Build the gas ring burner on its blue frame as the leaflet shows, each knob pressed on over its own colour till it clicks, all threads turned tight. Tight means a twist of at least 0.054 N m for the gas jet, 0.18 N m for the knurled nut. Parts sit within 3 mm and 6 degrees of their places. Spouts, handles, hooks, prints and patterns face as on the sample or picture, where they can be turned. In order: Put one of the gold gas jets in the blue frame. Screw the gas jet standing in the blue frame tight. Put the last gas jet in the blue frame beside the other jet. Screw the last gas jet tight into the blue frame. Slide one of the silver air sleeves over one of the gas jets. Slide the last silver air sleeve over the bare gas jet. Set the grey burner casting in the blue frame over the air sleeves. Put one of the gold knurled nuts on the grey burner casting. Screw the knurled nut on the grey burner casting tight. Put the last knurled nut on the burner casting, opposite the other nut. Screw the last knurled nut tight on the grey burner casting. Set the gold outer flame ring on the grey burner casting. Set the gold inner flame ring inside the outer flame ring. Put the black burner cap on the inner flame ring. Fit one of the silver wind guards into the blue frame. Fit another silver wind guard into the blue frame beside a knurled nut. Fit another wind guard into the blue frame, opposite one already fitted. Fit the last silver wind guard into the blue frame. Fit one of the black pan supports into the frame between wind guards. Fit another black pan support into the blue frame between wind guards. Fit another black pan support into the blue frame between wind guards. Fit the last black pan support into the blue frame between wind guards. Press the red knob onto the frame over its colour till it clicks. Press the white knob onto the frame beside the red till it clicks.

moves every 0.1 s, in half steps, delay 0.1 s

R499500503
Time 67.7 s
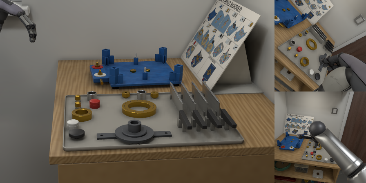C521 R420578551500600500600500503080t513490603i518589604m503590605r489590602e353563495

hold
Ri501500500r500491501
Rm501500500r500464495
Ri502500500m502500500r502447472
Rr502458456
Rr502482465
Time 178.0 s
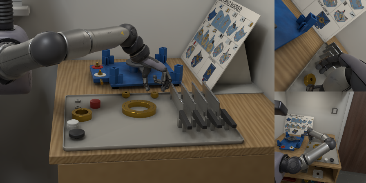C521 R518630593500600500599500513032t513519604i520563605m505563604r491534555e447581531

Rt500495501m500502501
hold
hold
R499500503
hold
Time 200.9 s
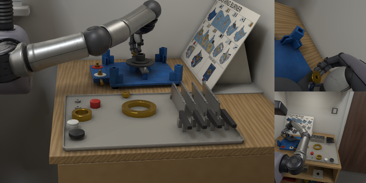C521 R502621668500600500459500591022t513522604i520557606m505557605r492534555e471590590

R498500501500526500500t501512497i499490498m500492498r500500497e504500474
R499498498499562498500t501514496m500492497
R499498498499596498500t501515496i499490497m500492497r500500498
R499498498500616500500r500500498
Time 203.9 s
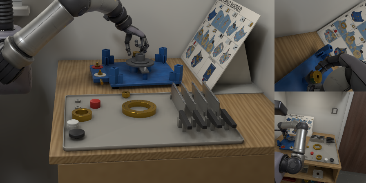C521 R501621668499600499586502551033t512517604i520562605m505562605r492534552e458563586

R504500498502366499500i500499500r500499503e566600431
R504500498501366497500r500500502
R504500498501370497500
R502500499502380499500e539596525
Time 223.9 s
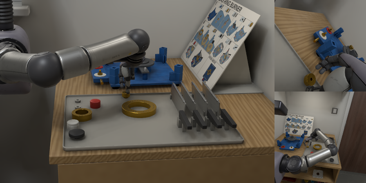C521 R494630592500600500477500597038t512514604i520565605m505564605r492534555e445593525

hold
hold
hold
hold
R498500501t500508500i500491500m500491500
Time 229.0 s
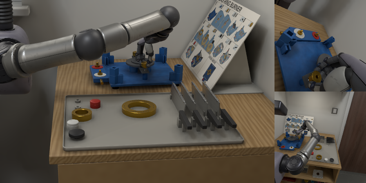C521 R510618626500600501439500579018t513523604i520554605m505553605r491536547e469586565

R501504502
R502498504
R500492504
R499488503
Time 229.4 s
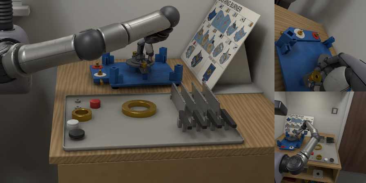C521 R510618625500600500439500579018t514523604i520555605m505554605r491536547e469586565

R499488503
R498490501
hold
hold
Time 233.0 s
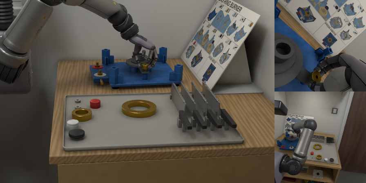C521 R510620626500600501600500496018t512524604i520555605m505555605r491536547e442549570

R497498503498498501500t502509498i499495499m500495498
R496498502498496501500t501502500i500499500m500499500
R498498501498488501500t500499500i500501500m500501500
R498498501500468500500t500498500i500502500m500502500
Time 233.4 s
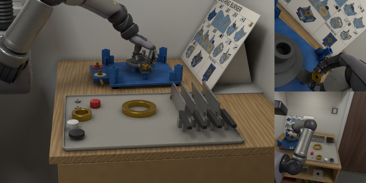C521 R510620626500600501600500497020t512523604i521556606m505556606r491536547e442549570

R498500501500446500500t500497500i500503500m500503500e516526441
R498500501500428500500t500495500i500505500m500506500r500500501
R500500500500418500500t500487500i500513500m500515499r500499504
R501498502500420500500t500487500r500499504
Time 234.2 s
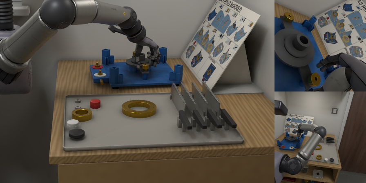C521 R512620627500600500580500560051t512508604i520571606m505572605r491534553e449561553

R511500530500498500500e516508522
R506498525
R508498525t502507501
R516498522t502509501
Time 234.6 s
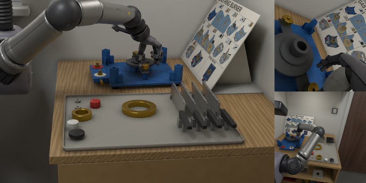C521 R514619632499600500579500561060t513499604i520571606m505572605r491534555e453563557

R521500515t501512501
R526500504t499514500
R525500494t496514500
R523500482t493511499
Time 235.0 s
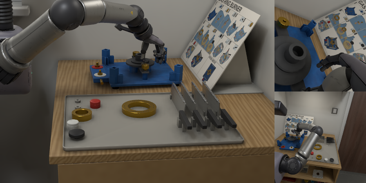C521 R516619634499600500579500561053t520506605i520571606m505572605r491534555e455563559

R515502474t490507499
R503502471t489501500
R491502473t491496500
R481502482t493491500
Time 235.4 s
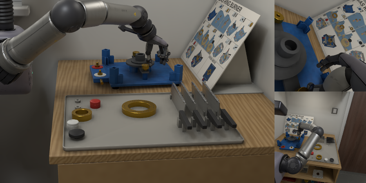C521 R519619630500600500579500561039t511520603i520571606m505572605r491534555e455564557

R475502491t496488501
R472500501t500486501
R473500509t504486501
R478500516t507489500
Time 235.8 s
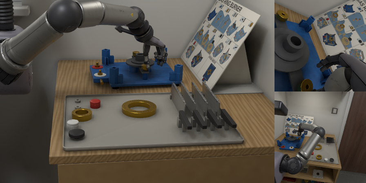C521 R516620629500600500579500561051t503508604i520571606m505572605r491534555e453563555

R484500524t510493501
R494498527t512497501
R502498525t511502501
R513498521t509506501
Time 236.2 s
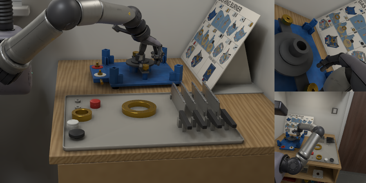C521 R514620632500600500579500561062t513497604i520571606m505572605r491534555e453562558

R519500514t505509500
R523500503t501510500
R524500494t498511500
R520500485t495510500
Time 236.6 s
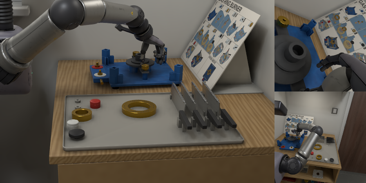C521 R517620634499600500579500561055t523504604i520571606m505572605r491534555e455563560

R514500477
R505500472t489505501
R495502472t486500501e495506474
R484502477t485494501
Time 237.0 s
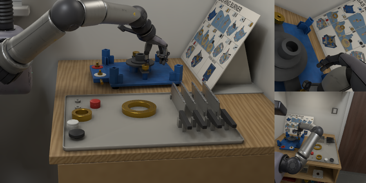C521 R519619631500600501579500561041t522518604i520571606m505572605r491534555e455564559

R476504484t486488500
R472504495t490483500
R472502501t495479501
R478502505t502479501
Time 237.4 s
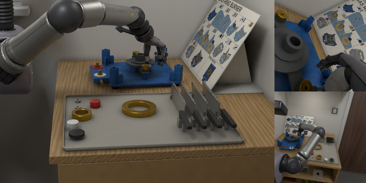C521 R516620629500600500579500561047t501512603i520571606m505572605r491534555e453563555

Rt507485500
Rt509493500
Rt507502501
Rt504507501
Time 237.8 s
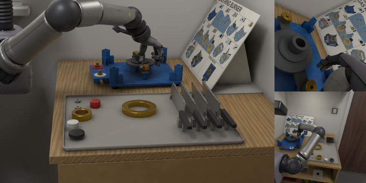C521 R514620629500600500579500561060t510499604i520571606m505572605r491534555e453563555

Rt502508501
R497498503t502507500
R498498510t502508500
R497498519t502508500
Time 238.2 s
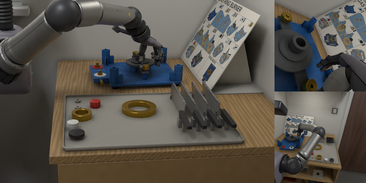C521 R514620629500600500579500561057t511502604i520571606m505572605r491534555e453563555

R499498524t502509500
R505498528t503510501
R515498524t502512501
R522500517t501513500
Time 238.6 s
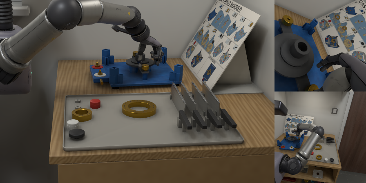C521 R514620633499600500579500561057t516502604i520571606m505572605r491534555e454562558

R525500507t498513500
R526500495t495511499
R522500486
R517500478t492502500
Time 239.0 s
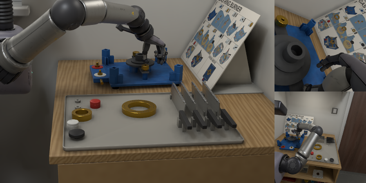C521 R518620633500600500579500561042t516516604i520571606m505572605r491534555e455564559

R502502475t493497500
R492500475t494493500
R483500481t496490500
R476500489t498487501
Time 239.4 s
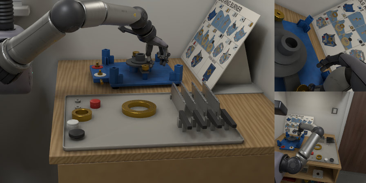C521 R519620630500600500579500561040t510519603i520571606m505572605r491534555e455564557

R473500498t501485501
R473500507t504486501
R477500516t507488500
R482498523t509493500
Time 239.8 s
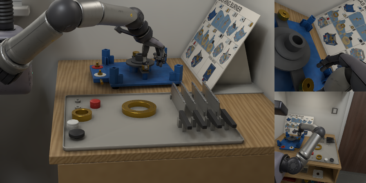C521 R515620628500600500579500561054t505505604i520571606m505572605r491534555e453563555

R492498527t510498500
R502498525t508502501
R511498521t505504501
R518500516t502506501e516512513
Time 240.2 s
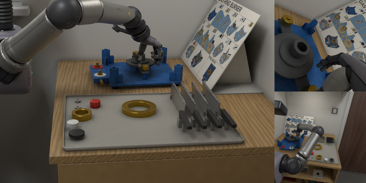C521 R515620633500600500579500561060t517499604i520571606m505572605r491534555e453562558

R523500508t499508500
R525500498t497510500
R527500486t494511500
R525500476t492509500
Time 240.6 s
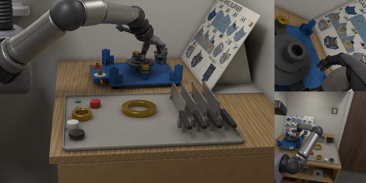C521 R517620634499600500579500561055t522504604i520571606m505572605r491534555e455564559

R514502466t491506500
R501502461t489501500
R481502467t487496500
R469502478t488491500
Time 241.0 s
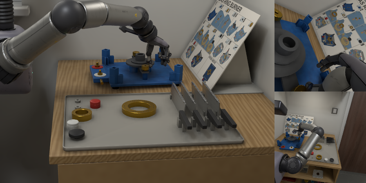C521 R519620628500600500579500561041t513518603i520571606m505572605r491534555e455565556

R470502491t493489500
Rt499492500
Rt503495501
Rt505499501
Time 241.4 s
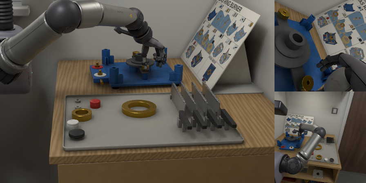C521 R516620627500600500579500561052t507507604i520571606m505572605r491534555e453564554

R498498501t505500501
hold
Rt503501500
hold
R497498503t503502500
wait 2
R480498500t501500500i500494500m500495500
R465498495i500490500
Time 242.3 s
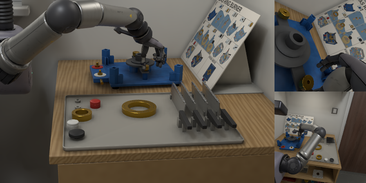C521 R516620627500600500579500561053t512506604i520571606m505572605r491534555e452564553

R461498495500498500500i500496500m500495500
R468498496500490500500i500496500m500495500
R482500499500464500500m500495500
R494500501500434500500t500508500i500495499m500497499e531564465
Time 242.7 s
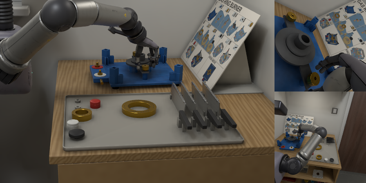C521 R510620626500600500577500564045t513506604i520564606m505565605r491534555e450563550

R499500503500404500500t500504500i500499500m500498500
R503500501500386500500t500505500
R501500502500376500500t500505500i500501500
R499500503500370500500t500505500
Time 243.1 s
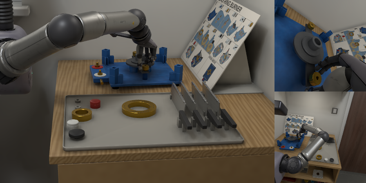C521 R510620626499600499542501591038t513511605i520562606m505562605r491534555e456574547

R499500503502368499500t500506499i500497499m500497499e558558571
R499500503502370499500t501515497i499492499m500492498r500500498
R499500503502380499500t500501500i500501500m500501500r501500500
R497498503500396500500r500500501
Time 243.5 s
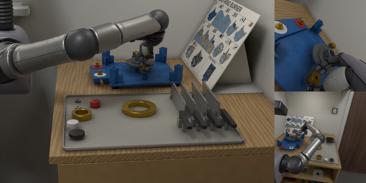C521 R510621626500600499461501592023t513522603i519557605m505557604r491534554e468585560

R495498504500430500500t499494501
Rt499497500
R497498499500488500500t500499500
hold
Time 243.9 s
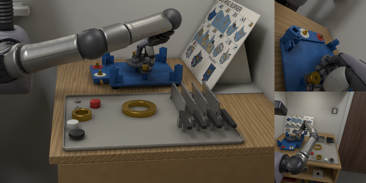C521 R510621626500600500429500570033t513516604i520562605m505562605r491534556e470587569

R498498501
hold
R498498501499498498500t500508500i500492500m500492500
R500498500499496498500t500503500i500499500m500499500
R500498500499494498500t500508499i500497499m500497499r500500498
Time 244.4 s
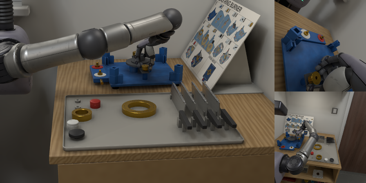C521 R510621626500600500428500570029t513518604i520560605m505560605r491534556e470587570

R500498500500492500500t500499500i500495500m500495500r501500500
R498500501500492500500i500496500m500496500
R498500501500492500500i500499500m500496500r500500501
R498500501500512500500t500504500i500499500m500499500
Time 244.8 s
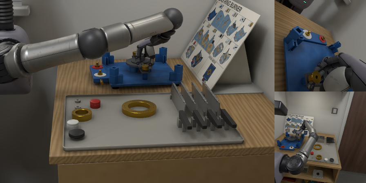C521 R510620626500600500426500567022t513520604i520556605m505555605r492534555e470587571

R500500500500544500500t501510498i499497499m500497499r500500498e492498451
R499498498500580500500t501514497i499494499m500495498
R497498499499606498500t501512497r500500497
R497498499500622500500t501513497i499492498m499493498e455472393
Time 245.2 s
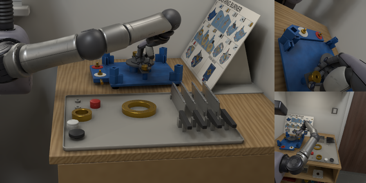C521 R510621626500600499446501584019t512523604i520556605m506555605r492534554e468585560

R496498500500630500500t502513496i499491497m499492497r500500498
R498498501502632499500r500500498
R498496501502632499500r500500498e440434451
R496496502502632499500r500500498
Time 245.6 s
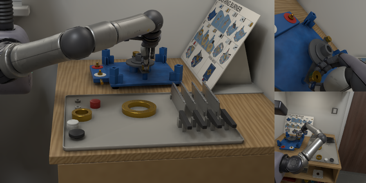C521 R510621626500600498517502599018t512524604i520555605m505554605r492534551e458577547

R496496502502632499500
R496498502502630499500r500501498e438384554
R496496502501632497500
R496496502501626497500e448402607
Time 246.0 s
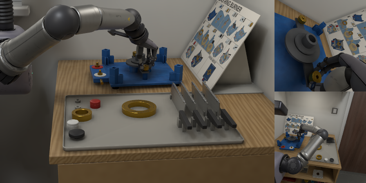C521 R510621626498600500580502560018t511523604i520555605m505554605r492534549e449559554

R497496499499618498500t504514496r500501499
R497496499498590496500
R497496499498556496500
hold
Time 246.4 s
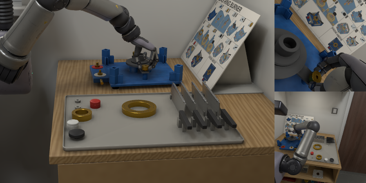C521 R510621626499600501600501507018t512524604i520555605m505554605r492535548e444550567

hold
hold
hold
R496496502498496501500t502510497i499494498m500495498r500501499
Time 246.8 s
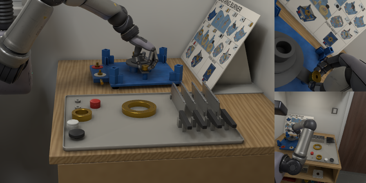C521 R510621626500600501600500496018t513523604i520555605m505554605r492535548e443549571

R494496502500490500500t501504499i500498499m500498499r500500499
R494498502500462500500t500499500i500501500m500501500r500499500e512516456
R496498502500432500500t500498500i500502500m500502500r500499501
R496498502500402500500t500496500i500503500m500502500r500500501
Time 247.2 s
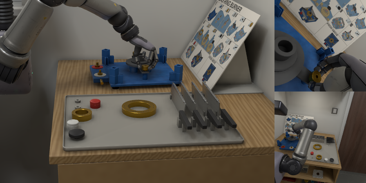C521 R510621626500600500600500507021t513523604i521557605m505556605r492535547e444551565

R498498501500382500500t500495500i500503500m500503500e544588388
R500500500500372500500i499504500m500504499r500499503
R501500497500368500500i499502500m501504499r500499505
R503500497502368499500t500498500
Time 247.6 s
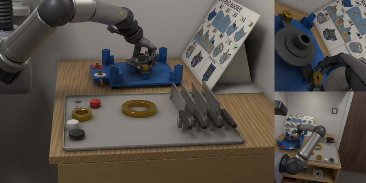C521 R509621626499600500580501560029t512519604i520561605m505560605r492535549e450562552

R502500499502368499500m500501500r500500504
R503500501501376497500r500500503
R501500502501390497500m500499501e551560539
R499498503502426499500
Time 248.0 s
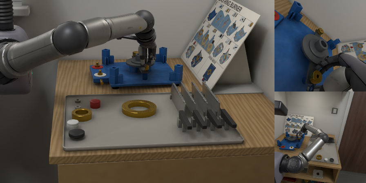C521 R510621625499600499510501600032t512517604i520561605m505563605r492534555e461581550

R498498501502460499500
R498498501
hold
hold
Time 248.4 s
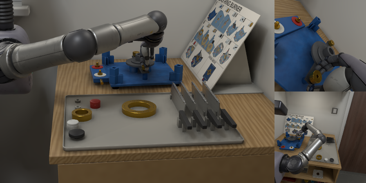C521 R510621625500600500485500599032t512517604i520561605m505562606r492534555e464583552

hold
Rt500507501i500493501m500494500
R497500503500498500500t500509501i500491501
R497500503500494500500t500504500i500495500m500494500
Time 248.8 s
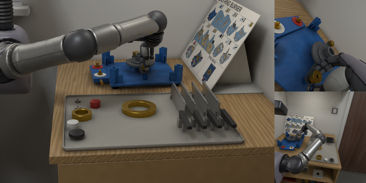C521 R510621626500600500485500599023t512522605i520557606m505558606r492534555e464583552

Rt500505499m500499499
R498498501500494500500t501515495i499490497m500493497r500500499
R498498501500494500500t503529488i498483494m499486494r500500497
R498498501500494500500t506540478i497476490m499479490
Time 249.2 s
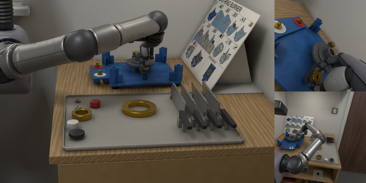C521 R510621626500600500481500598018t513524604i520555606m505556605r492534554e464584553

R498498501500498500500t506540477r500500498
R498498501499520498500t505538478r500500498
R501498502499546498500t503537479m500482491r500500498
R500498500499572498500t501535481i503478491m500484492r500500498
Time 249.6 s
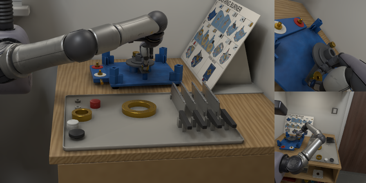C521 R510621626500600500489500599017t515525604i514555605m505554605r492534551e463583551

R500498500500588500500t500532484i503480492m499485493r500500498
R500498500500596500500t499529487i503482494m499487495r500500498e454448468
R500498500502600499500t500527489i503483494m500488495r500501498
R500498500502600499500t502524490i501486495m499488495
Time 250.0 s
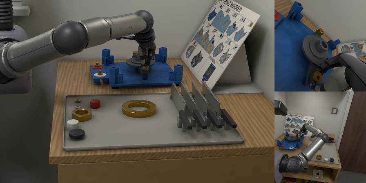C521 R509621626499600499540501592018t509525604i519553605m506556605r492535548e456575546

R500498500502600499500t504521493i500489497m498488496e453414527
R500498500500600500500t507518494i499492497m499490496r500501499
R500498500499598498500t509516495i498493498e455412567
R500498500499592498500t510515496i498494498
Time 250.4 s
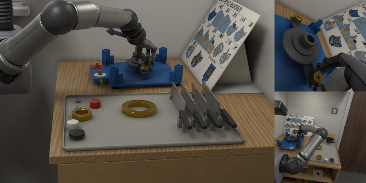C521 R509621626499600500579501562016t506525603i521552605m505557605r492536547e451564550

R499498498499580498500t510517495i498493498m499488496
R499498498499556498500t511520494i497491498m499487495
Rt512520493i497491497
R499498498500512500500t513520493
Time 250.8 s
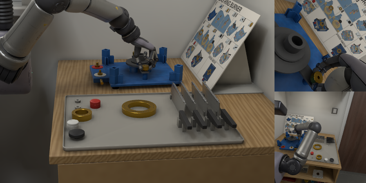C521 R509621627500600500597500525016t505526603i521552605m505557606r492536547e445553562

Rt514518494i497492497
hold
Rt515517494m499488495
Rt508509498i499496499m499494498
